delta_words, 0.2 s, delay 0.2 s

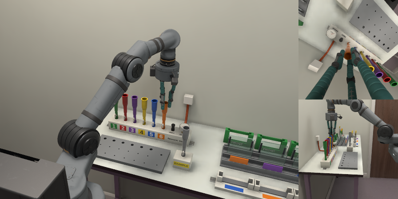R 84 639 1063, 0 100 1, -51 1 -86, 25. Base. Camera 1641, 1 50 87, 100 -2 0

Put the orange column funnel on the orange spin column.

R right 1 down 1 tipaway 0 open 13
